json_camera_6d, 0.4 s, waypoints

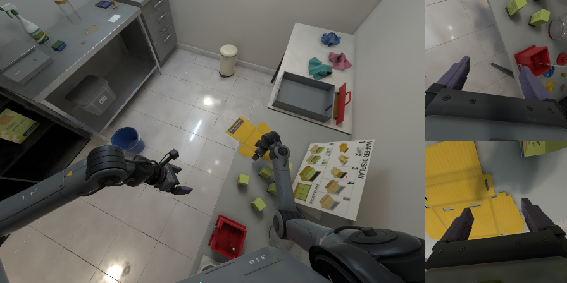R 287 67 879, 4 37 93, -64 72 -26, 92. L -121 156 574, 45 35 82, 53 63 -56, 94. Base. Camera 1668, 0 -40 -92
{"right": {"position": [0.287, 0.067, 0.879], "rotation": [0.766, 0.587, -0.262, -0.642, 0.722, -0.259], "gripper": 0.092}, "left": {"position": [-0.121, 0.156, 0.574], "rotation": [0.718, -0.689, -0.100, 0.531, 0.634, -0.561], "gripper": 0.094}, "base": [0.000, 0.000, 0.000]}

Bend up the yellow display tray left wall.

{"right": {"position": [0.289, 0.082, 0.916], "rotation": [0.762, 0.591, -0.265, -0.646, 0.718, -0.259], "gripper": 0.089}, "left": {"position": [-0.121, 0.156, 0.574], "rotation": [0.718, -0.689, -0.100, 0.531, 0.634, -0.561], "gripper": 0.094}, "base": [0.000, 0.000, 0.000]}
